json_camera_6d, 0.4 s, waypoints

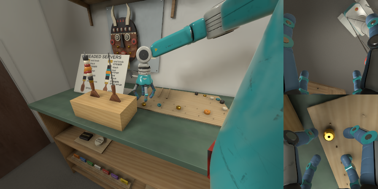R 14 11 521, 1 90 44, 99 -7 13, 57, tips 0 -35 123, 35 0 123, 0 35 123, -35 0 123. L -390 -171 -42, 0 90 44, 66 -33 67, 126, tips 0 73 123, 73 0 123, 0 -73 123, -73 0 123. Base. Head -49 26. Camera 1102, 0 -90 -44
{"right": {"position": [0.014, 0.011, 0.521], "rotation": [-0.149, -0.430, 0.891, 0.989, -0.072, 0.131], "gripper": 0.057, "thumb": [0.000, -0.035, 0.123], "index": [0.035, 0.000, 0.123], "middle": [0.000, 0.035, 0.123], "ring": [-0.035, 0.000, 0.123]}, "left": {"position": [-0.390, -0.171, -0.042], "rotation": [-0.748, -0.291, 0.597, 0.664, -0.328, 0.672], "gripper": 0.126, "thumb": [0.000, 0.073, 0.123], "index": [0.073, 0.000, 0.123], "middle": [0.000, -0.073, 0.123], "ring": [-0.073, 0.000, 0.123]}, "base": [0.000, 0.000, 0.000], "head": [-0.849, 0.451]}

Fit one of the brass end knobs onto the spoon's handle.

{"right": {"position": [0.013, 0.039, 0.530], "rotation": [-0.100, -0.439, 0.893, 0.995, -0.046, 0.089], "gripper": 0.040, "thumb": [0.000, -0.025, 0.123], "index": [0.026, 0.000, 0.124], "middle": [0.000, 0.026, 0.123], "ring": [-0.027, 0.000, 0.123]}, "left": {"position": [-0.390, -0.171, -0.042], "rotation": [-0.748, -0.292, 0.596, 0.664, -0.328, 0.672], "gripper": 0.126, "thumb": [0.000, 0.073, 0.123], "index": [0.073, 0.000, 0.123], "middle": [0.000, -0.073, 0.123], "ring": [-0.073, 0.000, 0.123]}, "base": [0.000, 0.000, 0.000], "head": [-0.849, 0.450]}
